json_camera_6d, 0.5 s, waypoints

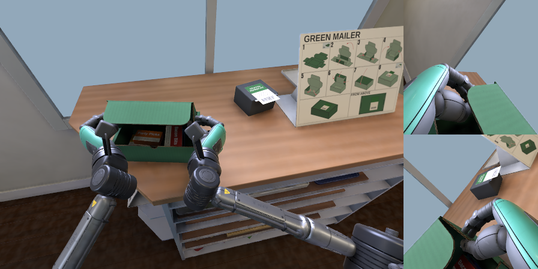R -16 -33 514, -52 -40 76, 85 -37 38, 7, tips 15 32 125, 24 54 125, 7 55 127, -10 43 56, -22 42 51. L -243 -42 510, 11 -54 84, 99 16 -2, 0, tips 15 -40 124, 24 -54 125, 6 -53 125, -10 -43 56, -22 -42 51. Base. Head 0 42. Camera 473, 0 -69 -73
{"right": {"position": [-0.016, -0.033, 0.514], "rotation": [-0.124, -0.838, -0.531, 0.847, -0.369, 0.384], "gripper": 0.007, "thumb": [0.015, 0.032, 0.125], "index": [0.024, 0.054, 0.125], "middle": [0.007, 0.055, 0.127], "ring": [-0.010, 0.043, 0.056], "little": [-0.022, 0.042, 0.051]}, "left": {"position": [-0.243, -0.042, 0.510], "rotation": [0.124, -0.828, -0.546, 0.986, 0.164, -0.025], "gripper": 0.000, "thumb": [0.015, -0.040, 0.124], "index": [0.024, -0.054, 0.125], "middle": [0.006, -0.053, 0.125], "ring": [-0.010, -0.043, 0.056], "little": [-0.022, -0.042, 0.051]}, "base": [0.000, 0.000, 0.000], "head": [0.001, 0.732]}

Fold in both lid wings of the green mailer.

{"right": {"position": [-0.018, -0.022, 0.518], "rotation": [-0.132, -0.844, -0.521, 0.828, -0.382, 0.410], "gripper": 0.000, "thumb": [0.016, 0.050, 0.120], "index": [0.023, 0.051, 0.124], "middle": [0.005, 0.042, 0.121], "ring": [-0.011, 0.042, 0.056], "little": [-0.022, 0.042, 0.051]}, "left": {"position": [-0.244, -0.034, 0.519], "rotation": [0.126, -0.836, -0.534, 0.986, 0.167, -0.029], "gripper": 0.000, "thumb": [0.016, -0.053, 0.119], "index": [0.022, -0.048, 0.123], "middle": [0.005, -0.045, 0.121], "ring": [-0.011, -0.043, 0.056], "little": [-0.021, -0.041, 0.052]}, "base": [0.000, 0.000, 0.000], "head": [0.001, 0.732]}
